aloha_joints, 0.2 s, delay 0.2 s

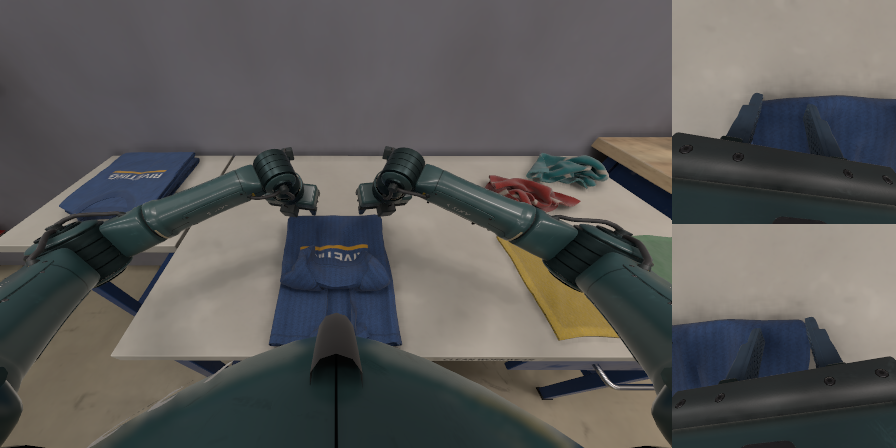R joints 64 31 -67 101 -134 83 53, 552 -95 893, 49 10 -87, 17 -98 -1, 48. L joints 65 30 -70 100 -135 82 53, 553 88 890, 49 -9 -86, -19 -98 0, 48. Torso joints 359. Base. Head 0 46. Camera 110 0 1288, 70 0 -72, 0 -100 0
[1.134, 0.518, -1.216, 1.741, -2.348, 1.434, 0.926, 0.44, 1.112, 0.535, -1.178, 1.757, -2.346, 1.445, 0.918, 0.44, 0.359, 0.000, 0.000, 0.000, 0.001, 0.798]

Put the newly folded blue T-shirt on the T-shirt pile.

[1.117, 0.523, -1.222, 1.744, -2.356, 1.423, 0.930, 0.44, 1.094, 0.532, -1.188, 1.760, -2.366, 1.432, 0.929, 0.44, 0.359, 0.000, 0.000, 0.000, -0.001, 0.798]
